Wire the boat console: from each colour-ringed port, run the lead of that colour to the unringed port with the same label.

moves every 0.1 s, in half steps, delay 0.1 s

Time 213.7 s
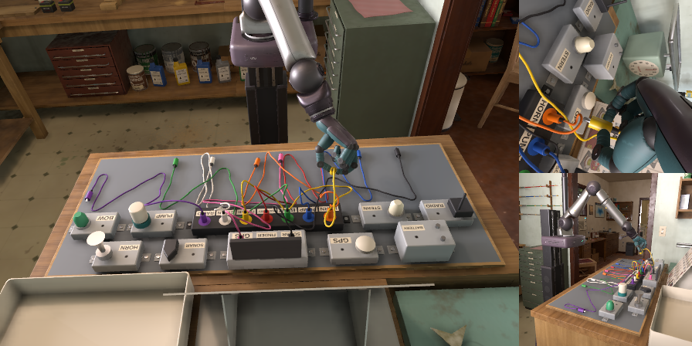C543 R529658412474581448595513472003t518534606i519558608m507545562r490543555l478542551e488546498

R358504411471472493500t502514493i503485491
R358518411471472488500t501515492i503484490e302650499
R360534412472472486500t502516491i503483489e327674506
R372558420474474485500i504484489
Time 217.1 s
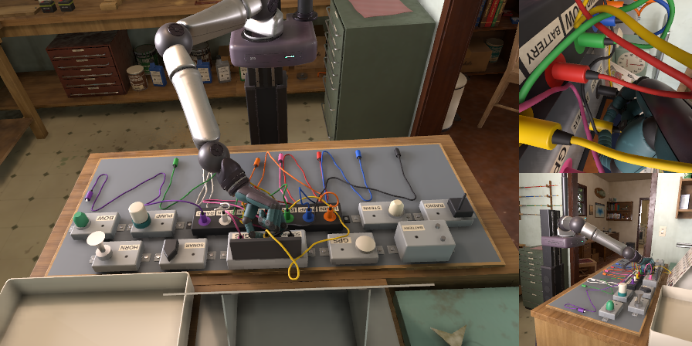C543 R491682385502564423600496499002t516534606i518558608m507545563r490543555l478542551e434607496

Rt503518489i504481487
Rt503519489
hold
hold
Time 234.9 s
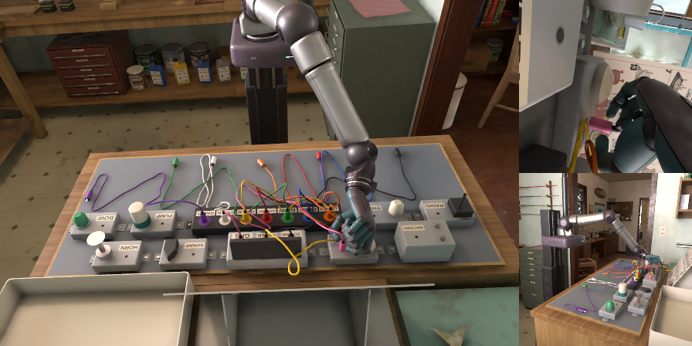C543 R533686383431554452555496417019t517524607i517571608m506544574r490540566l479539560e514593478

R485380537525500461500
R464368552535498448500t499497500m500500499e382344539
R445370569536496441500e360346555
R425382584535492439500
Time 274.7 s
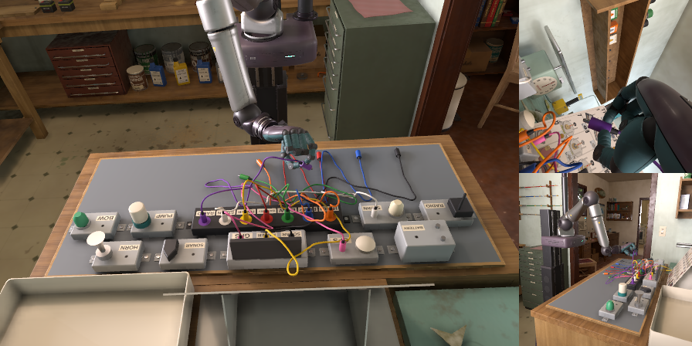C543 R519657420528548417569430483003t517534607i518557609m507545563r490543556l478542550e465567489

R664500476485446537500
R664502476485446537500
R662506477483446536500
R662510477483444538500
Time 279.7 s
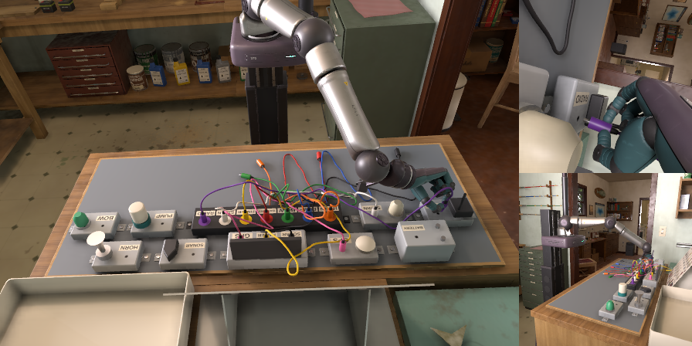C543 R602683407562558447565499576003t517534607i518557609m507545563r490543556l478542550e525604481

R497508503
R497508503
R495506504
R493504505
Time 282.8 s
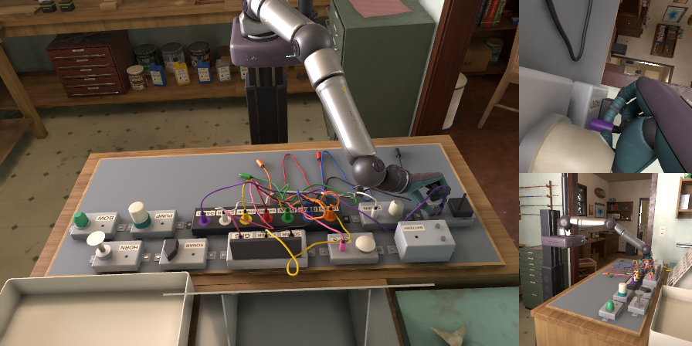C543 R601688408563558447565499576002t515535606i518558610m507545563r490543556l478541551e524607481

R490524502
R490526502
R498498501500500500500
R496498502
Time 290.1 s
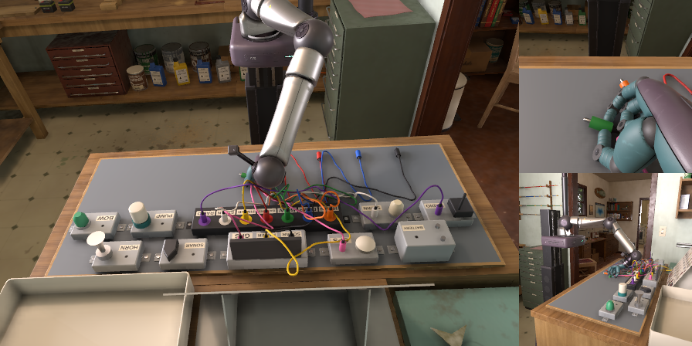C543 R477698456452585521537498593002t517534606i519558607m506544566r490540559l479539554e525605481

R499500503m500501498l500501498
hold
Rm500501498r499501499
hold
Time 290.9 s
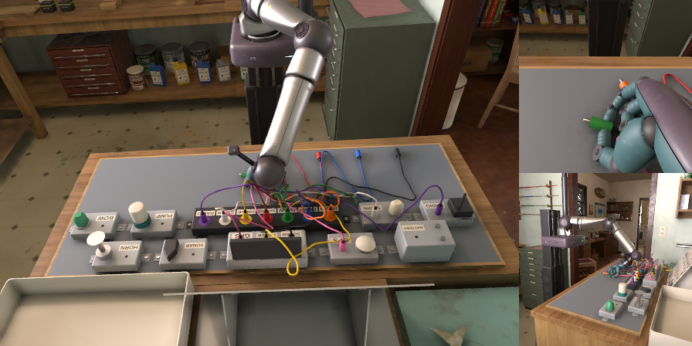C543 R477698456452585522538498593002t517534606i518558607m507545562r490542556l478541551e525605481

hold
hold
R481482506
R459462511498504501500
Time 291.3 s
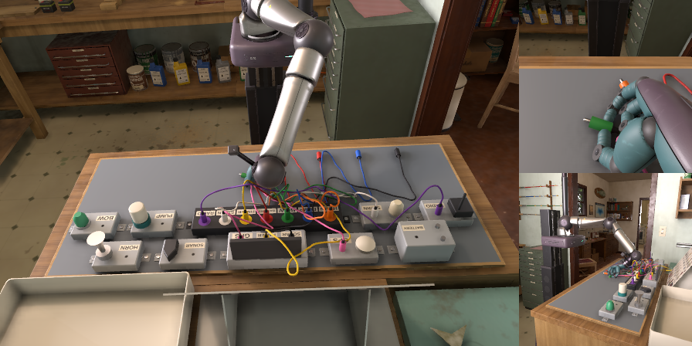C543 R477698456452585522538498593002t517534606i518558607m507545562r490542556l478541551e525605481

R426438514489516500500
R401424518480530498500
R380422520472540495500
R370428521467546494500
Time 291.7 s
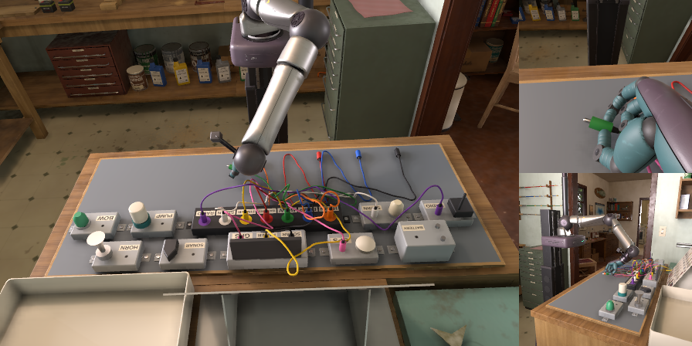C543 R466690458454586520546504589002t517534606i519558607m507545562r490542556l478541551e522598480

R361436520466546493500
R354444521466546491500
R346452522466542486500
R343460525469538483500
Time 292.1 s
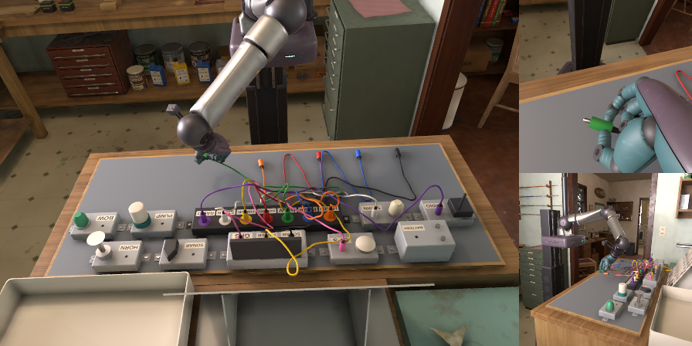C543 R444680460462592515567516572002t517534606i519558607m507545562r490542556l478541551e508586478

R341468524472532479500
R338478523476526475500
R338486523481520471500
R338496523487514469500
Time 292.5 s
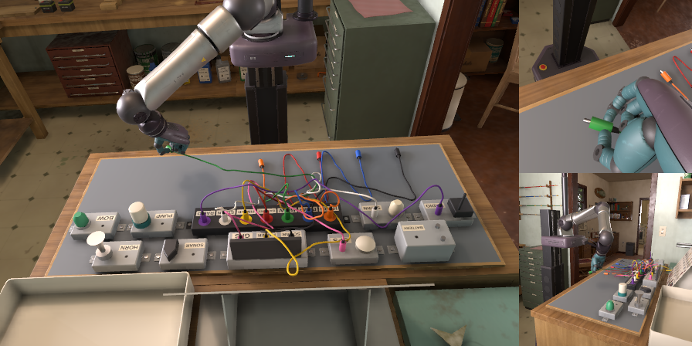C543 R420675463475597506581517557002t517534606i519558607m507545562r490542556l478541551e484581478

R350508520493508468500
R364516517497502468500
R393520513499500477500
R420516510500498485500
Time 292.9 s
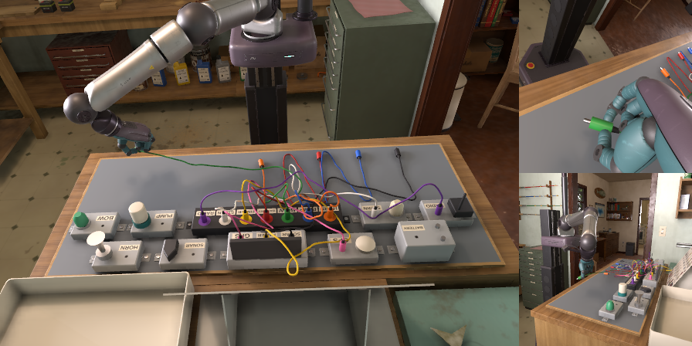C543 R397677466493600504585504552002t517534606i519558607m507545562r490542556l478541551e454591484

R453510507
hold
hold
hold
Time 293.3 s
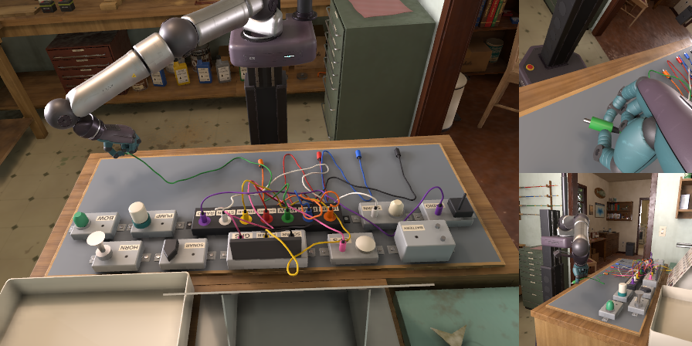C543 R389679467498600504585500553002t517534606i519558607m507545562r490542556l478541551e439602492

hold
hold
hold
R503496503
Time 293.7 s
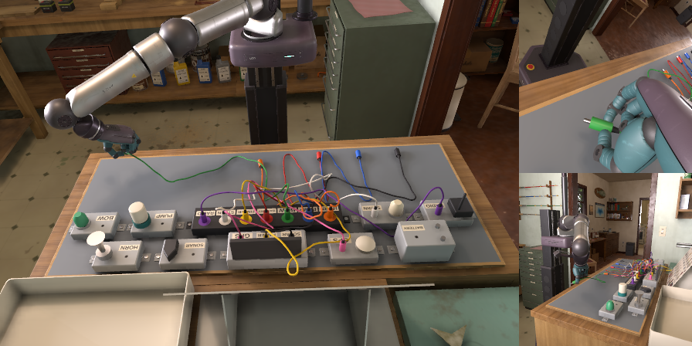C543 R388679467498600503585500553002t517534606i519558607m507545562r490542556l478541551e439603492

R505496502
hold
hold
hold
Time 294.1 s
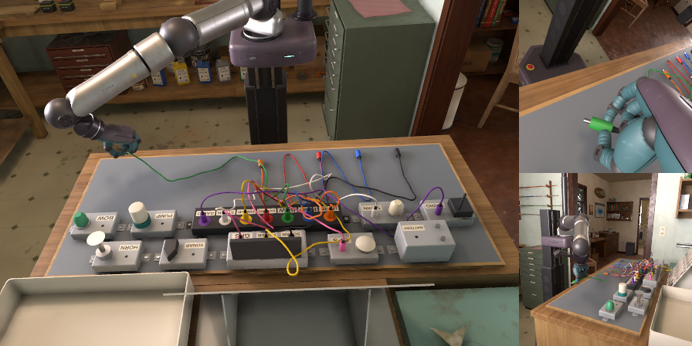C543 R389678467498600504585500553002t517534606i519558607m507545562r490542556l478541551e439602492

hold
R486490497
R470478491496504500500
R455462471480516504500
R450448449462530507500
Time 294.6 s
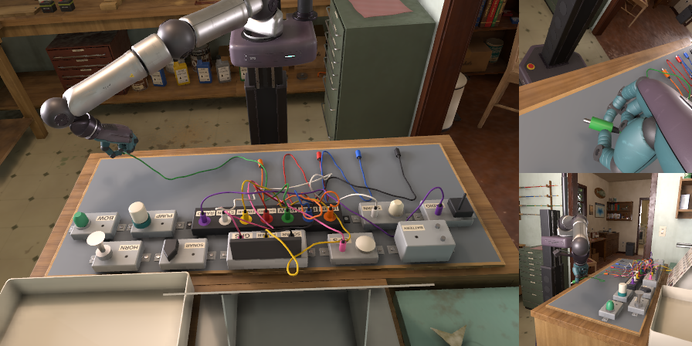C543 R386677466498600503585500552002t517534606i519558607m507545562r490542556l478541551e437604494

R462446427447542509500
R478452412439550511500
R493466403436554508500
R502478397433558507500e530404494
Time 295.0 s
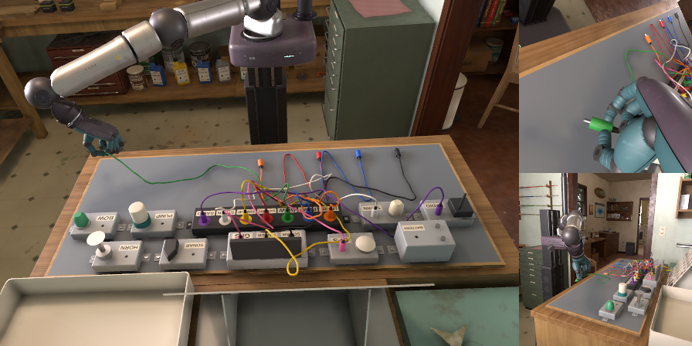C543 R380669453491597477594516530002t517534606i519558607m507545562r490542556l478541551e432598498

R506488397434560504500
R510496396435560501500
R515506396437562501500
R516514395438562498500
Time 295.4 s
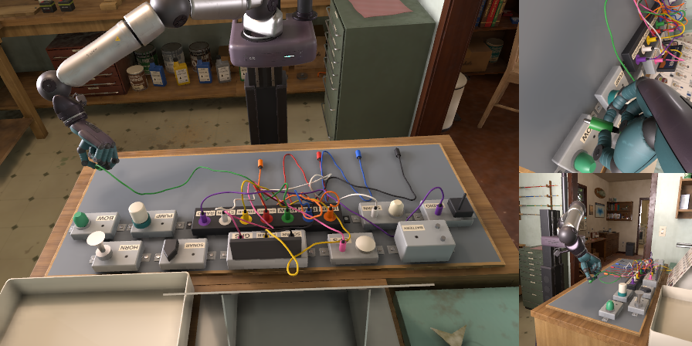C543 R379667435477583450597522491002t517534606i519558607m507545562r490542556l478541551e437585497

R517524397440564497500
R516534404442566496500
R513550414446568495500
R512562425452564494500
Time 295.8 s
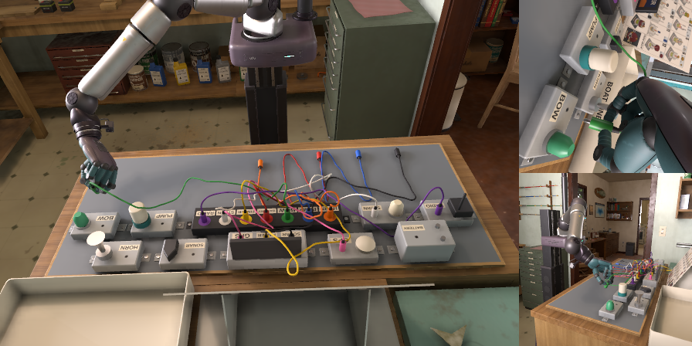C543 R380670418458565437587511453002t517534606i519558607m507545562r490542556l478541551e440580497

R505568446465552495500
R500566465479536496500
R499546483
R499526494494508501500
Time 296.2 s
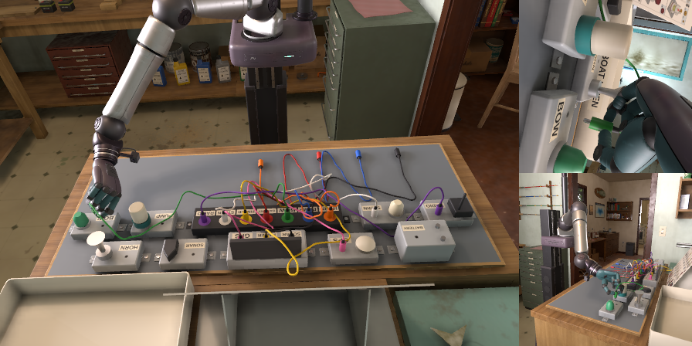C543 R380680409442555439571497430002t517534606i519558607m507545562r490542556l478541551e438585496

hold
hold
hold
hold
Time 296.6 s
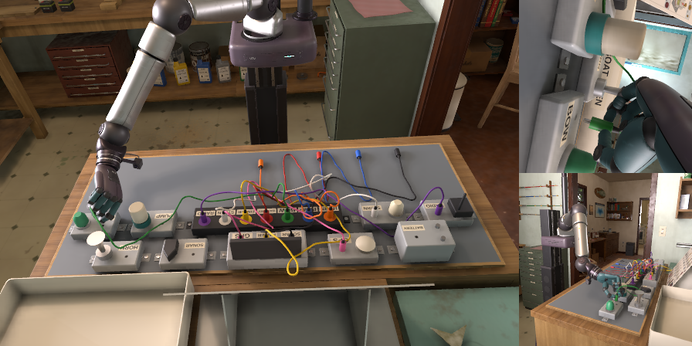C543 R380682408441553440570496428002t517534606i519558607m507545562r490542556l478541551e438589495

hold
R503504501
R504510498
R504512498
R502512499
R500508500
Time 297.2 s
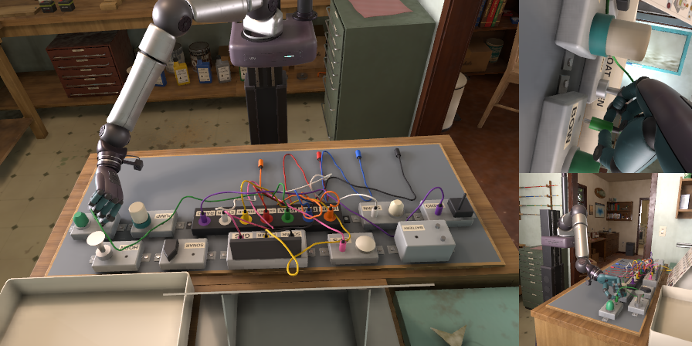C543 R380684408441553440570496428002t517534606i519558607m507545562r490542556l478541551e437590495

R501508502
R503506503
R505506507
R506504508
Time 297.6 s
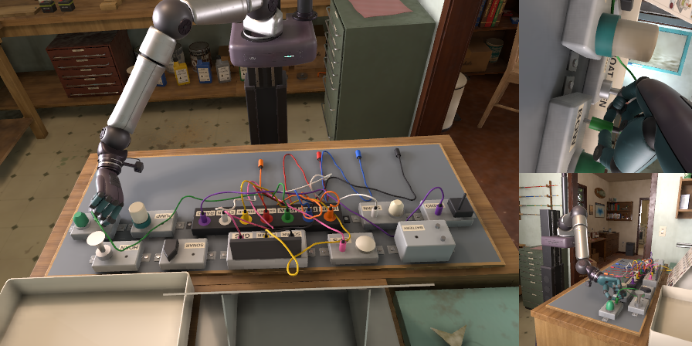C543 R380685408441553439570496428002t517534606i519558607m507545562r490542556l478541551e437592495

R507502510
R507502510
R507504510
hold
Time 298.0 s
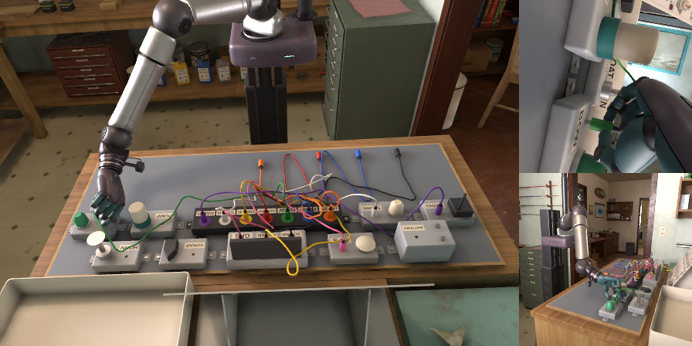C543 R381685408441553439570496428002t516534606i518558608m507545562r490542556l478541551e437591495

hold
hold
Rt503516491i503484490
R500504504t505522486i505478485m500500501
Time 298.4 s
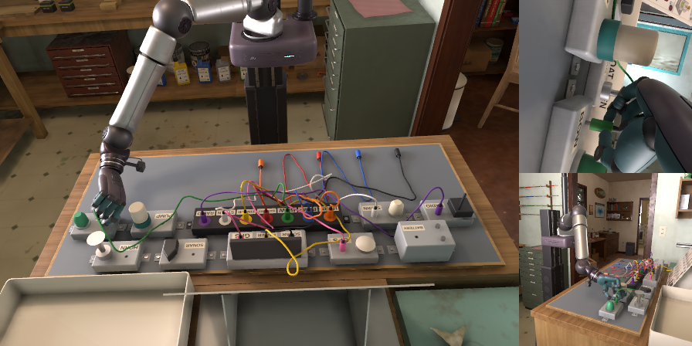C543 R381685409441553439570496428002t516534606i518558608m507545562r490542556l478541551e437591495

R497508503t505523485i505478484
R497512503t505524485i505477484
R498514505r500501500
R499518507
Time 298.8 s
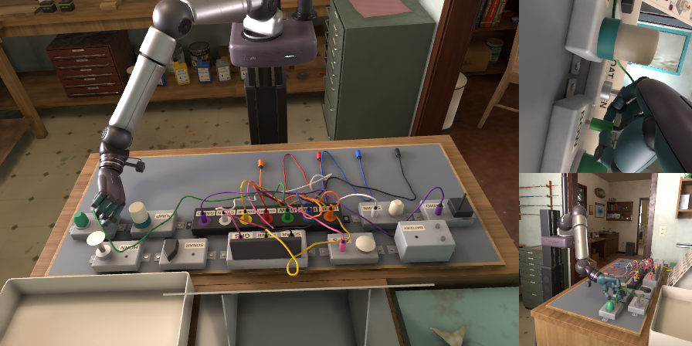C543 R381686408441553439570496429002t516535606i518558608m506545563r490542556l478541551e437591495

R499516507
R499518507
R499520509
R499520509
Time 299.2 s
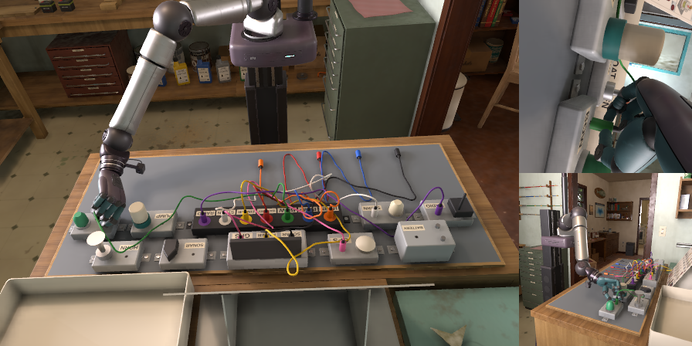C543 R381687408441553439570496429002t516535606i518558608m506545563r490543556l478541551e437593495

R502522510
R502526510
R502528510
hold
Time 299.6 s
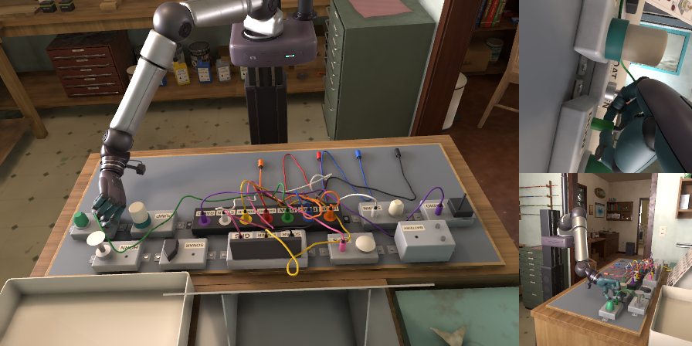C543 R381688409441552439570495429001t515535606i518558609m506545563r490543556l478541551e437594495

R500500500500500500500
R500498500
hold
hold
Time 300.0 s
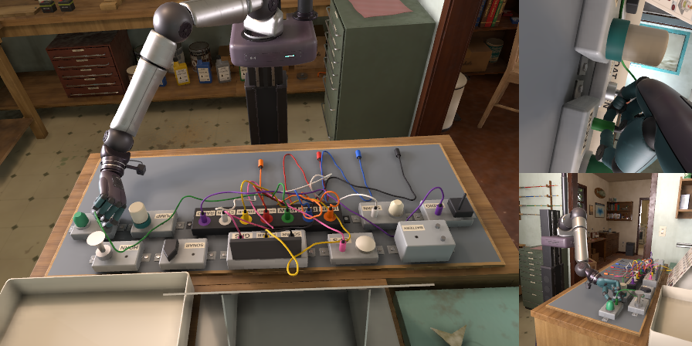C543 R381688408441553439570495428001t515535606i518558609m506545563r490543556l478541551e437594495

hold
hold
R512478512503500497500m500500499
R525454524509500490500t504516492i504484489m500500501r500499501l500500501
R546432537523500477500t501498501i500503499m500500506r500498505l500499503
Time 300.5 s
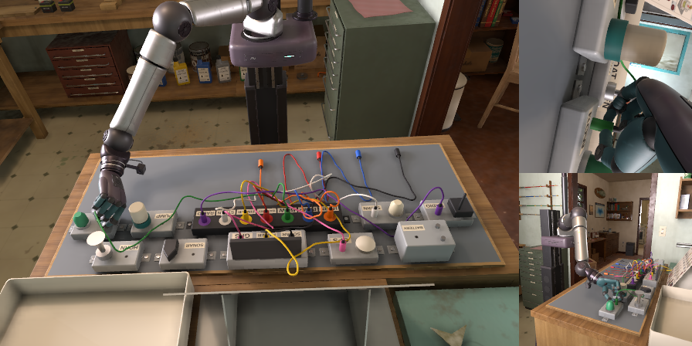C543 R381687409441554439570495428002t516535607i518558609m506545563r490543556l478541551e437593495

R563416547535498464500t499481503i498519501m500497509r500499506l501498507
R583418556546498454500t498478502i497524502m500498506r500499504l501499505
R591436557552498449500m500500506r500500502
R606450561556496452500i499507500r500500502l500500502
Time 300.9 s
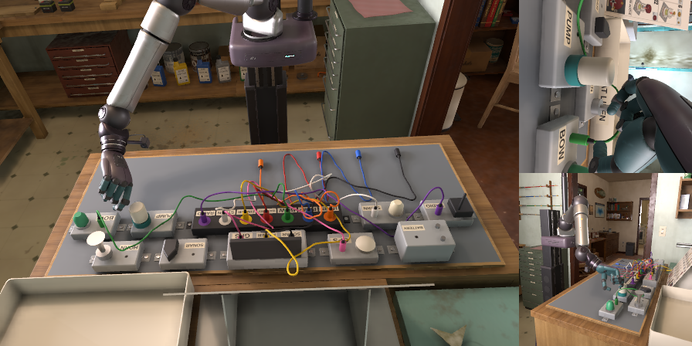C543 R391676416454573450570495428027t516518610i516577610m507542571r490541562l479540557e442577496

R620456568555494455500r500500502
R632464576552490463500r500500502l500500502
R639470578548486469500r500500502l500500501
R642480579543482473500
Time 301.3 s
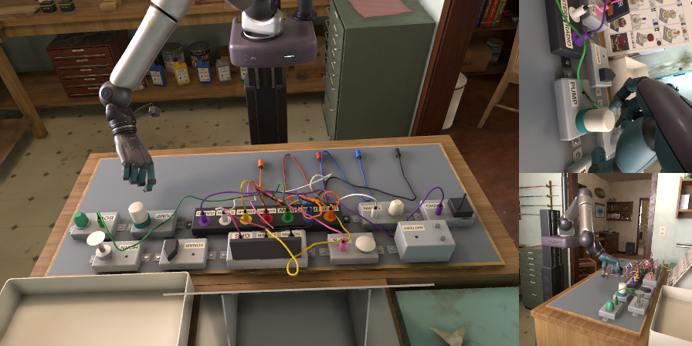C543 R411671427475593472571498430033t515514609i515580610m507544574r490541564l478540559e454564495

R645486575541478474500r500499501
R645494575542476476500r500499501
R645498575542472476500t501505497i501494497
R645504575543468478500t502512497i502488497
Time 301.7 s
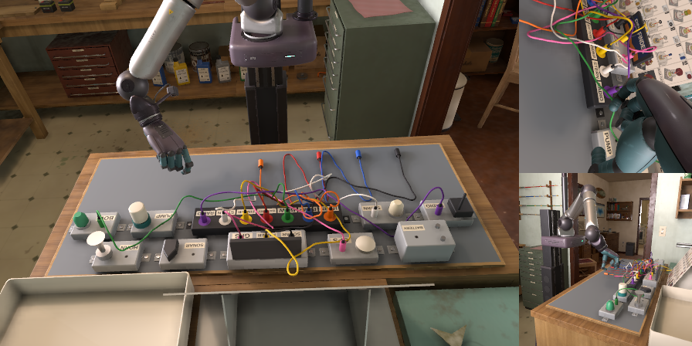C543 R434669439490599492579503439033t515514609i515580610m507544574r490541566l478540559e465557495

R645510575544464477500e553498486
R644518573545460479500t501509499i501495500
R643524572548456480500t500502500
R643536570551452483500t499500499i500495498m500500499r500500499
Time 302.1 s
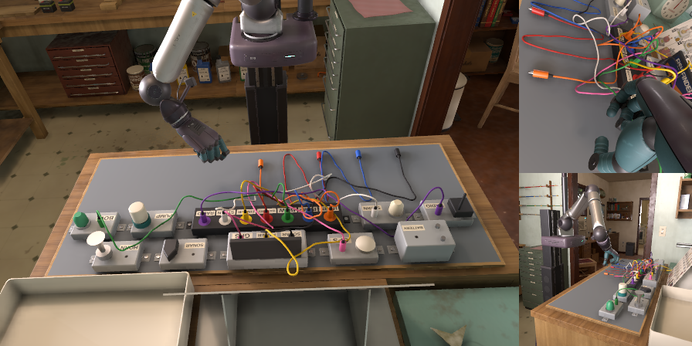C543 R457671451501599514590505456015t517526606i517569608m507544574r490540566l478540559e474555493

R638548569554448484500t500497500i500497500m499500500r500500501
R622570561554446488500t500502500r500500501
R601586553549448492500t501508498i501493498m500500499r500500499l501500499
R568590536535462496500t500503500i500500501m501500500r500500499l501500501
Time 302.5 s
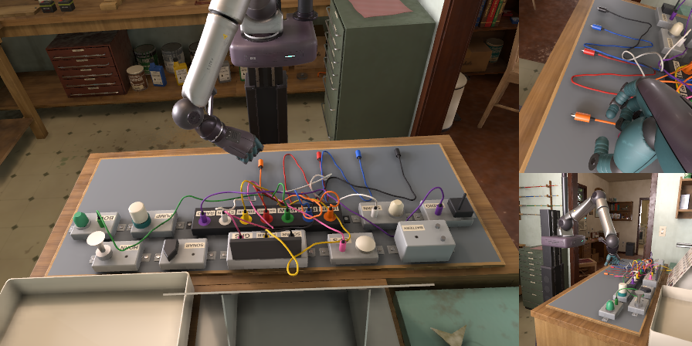C543 R478679462501591542599506485014t517526606i517566608m506544574r490540566l478540559e485563486

R539578520521478498500t501505498i501494498m500500499r500500499l500500499
R515552511t500498501i499503501m500500501r500500501l500500501
Rt500498501
Ri499504501
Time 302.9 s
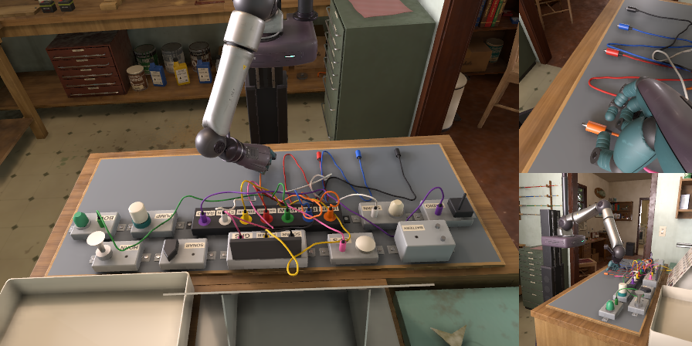C543 R485690466496585553600505499008t518530605i518563607m506543574r490540566l479539559e490577479

hold
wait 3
R496500502
hold
hold
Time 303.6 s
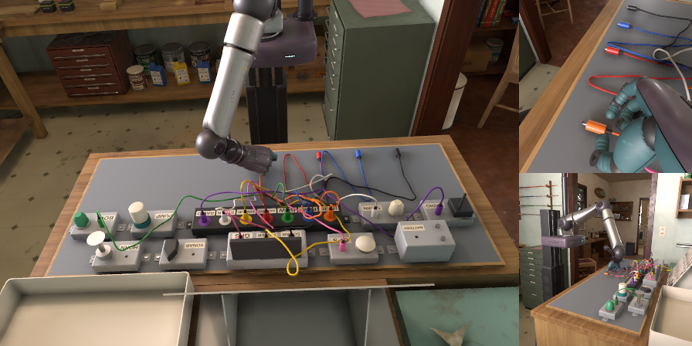C543 R485691466496585553600505499012t517528606i517566608m506543574r490540566l479539560e490578479

hold
hold
R504508509499500494500
R509518516499500487500e476516495
R512528517501500487500
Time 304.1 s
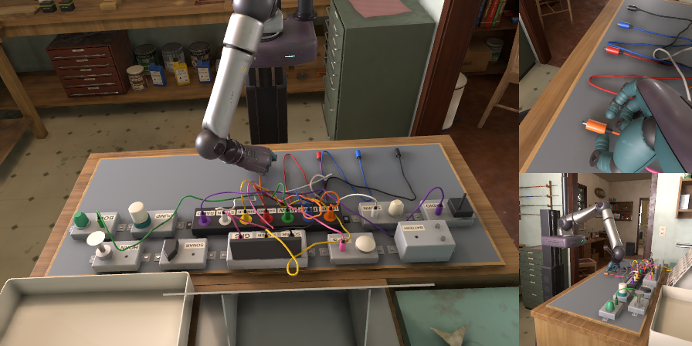C543 R485692467497585553600504499012t517528606i517566608m506543574r490540566l479539560e490578479

R507530512500500489500
R505530507
R502526504
R499518503
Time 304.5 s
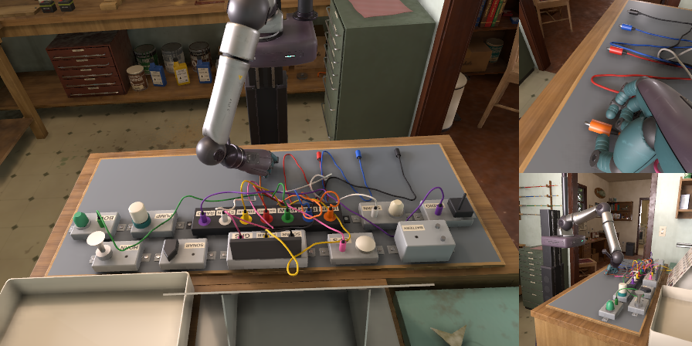C543 R487697468502585553600498499012t517528606i517566608m506543574r490540566l479539560e487582478

hold
hold
Rt500505500i500495500
hold
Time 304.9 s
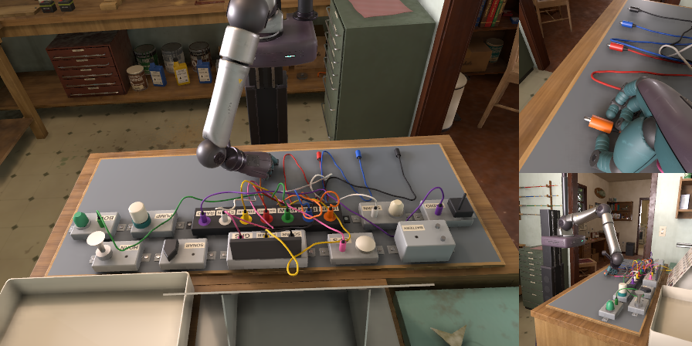C543 R487699468502585553600498499012t517528606i517566608m506543574r490540566l479539560e486584477

Ri501495500
Ri501495500
Ri501495500
Rt500499499i500498499
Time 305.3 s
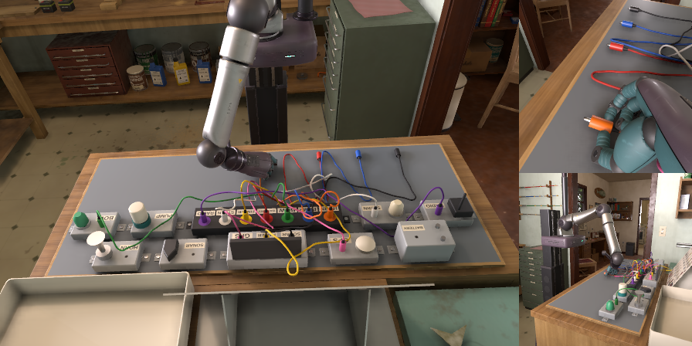C543 R487699468502585553600498499004t517533607i518560608m506543574r490540566l479539560e486584477

Rt501506497i501493496m500500498r500500498l500500498
Rt501512494i502488493m500500497r500500497
Rt501513494i502487493m500500497l501500497
Rt501513494m500500497r500500497
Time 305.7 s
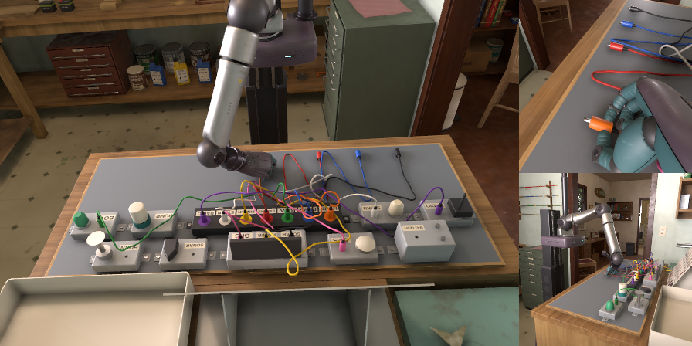C543 R487699468502585553600498499002t517533606i518558607m506543572r490540564l479540558e486584477

Rm500500497r500500497l501500498
Rm500500497r500500497l500500498
Rm500500497r500500497l500500498
hold
Ri503487493m500500497r500500497l500501498
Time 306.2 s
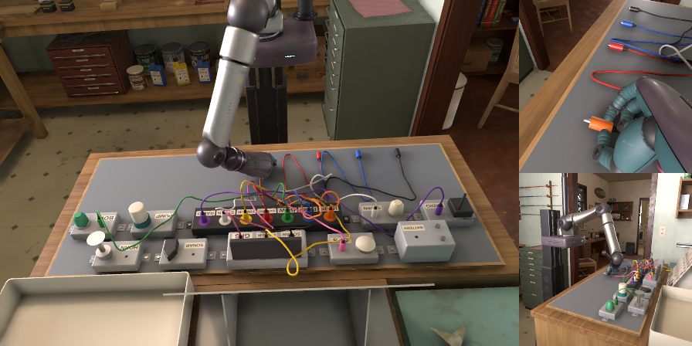C543 R487699468502585553600498499002t517534606i519558607m507544567r491540560l479540554e486584477

hold
Rm500500497r500501498l500501498
R486494502
R461484501
R426466499496500502500t502513494m500501499r499501499l500501499
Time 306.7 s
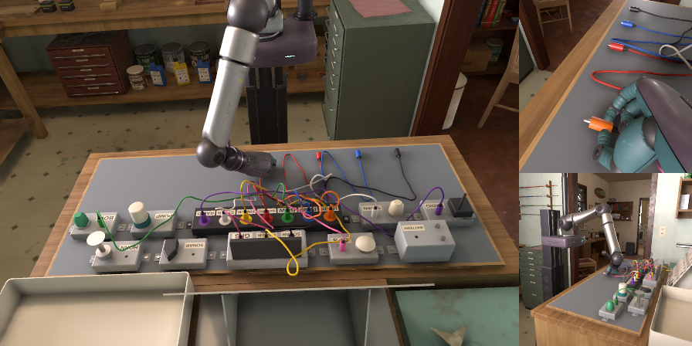C543 R486698468502585553600498499002t517534606i518558608m507544564r491541557l479541552e486584477

R395448493489500505500
R376432485474500511500
R371420472453500518500t502513493r500501499e459406541
R380418462436502523500e467384555
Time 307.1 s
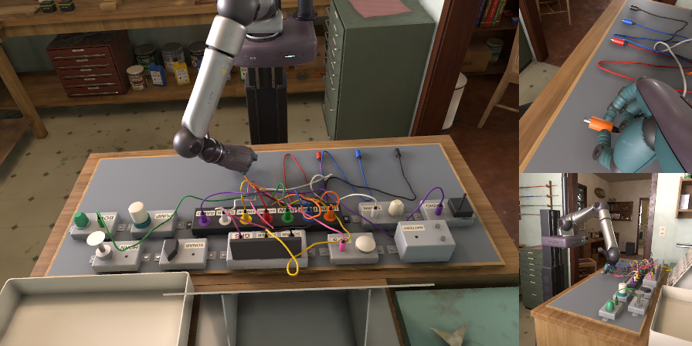C543 R470691466499589546600501499002t517534606i518558608m507545563r490542557l478542551e481579479

R394420450422504527500e472376566
R409430443417506529500e474386572
R420436434414508528500
R426444427412510524500
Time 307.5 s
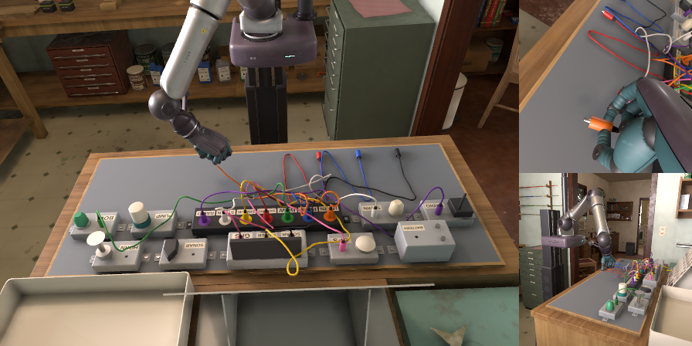C543 R452679457487599507599514493002t517534606i518558608m507545563r490542556l478542551e476561489

R431448420413514520500
R433454413412518518500
R434460406413524515500
R435468397416530512500
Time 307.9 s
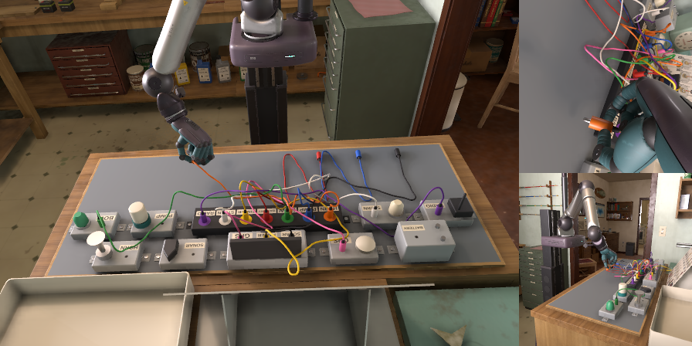C543 R441671442475589462596518478002t517534606i518558608m507545563r490542556l478542551e468550500

R437478388421538508500
R439492382428546505500
R445508380438554502500
R452528386452560501500
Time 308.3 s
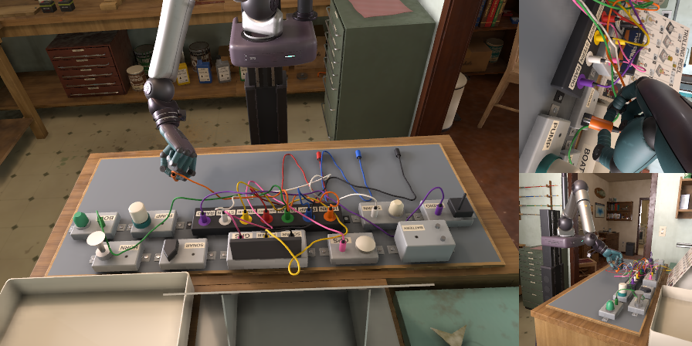C543 R431667423460566436588508453002t517534606i518558608m507545563r490542556l478542551e455552504

R461552397468564501500
R474568418481556502500
R487574443490540502500
R496562465496522502500
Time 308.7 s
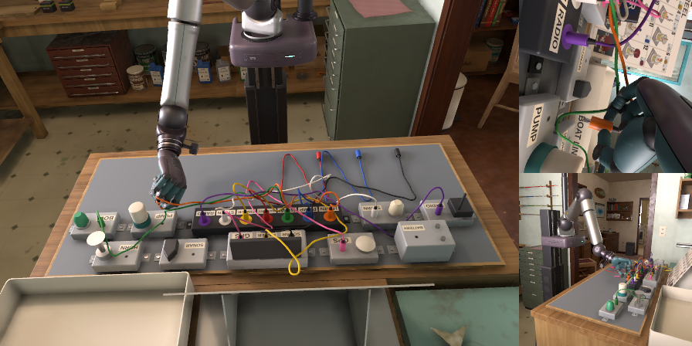C543 R423674407440555442568498427002t517534606i518558608m507545563r490542556l478542551e454565495

hold
R501518493
hold
R503502501
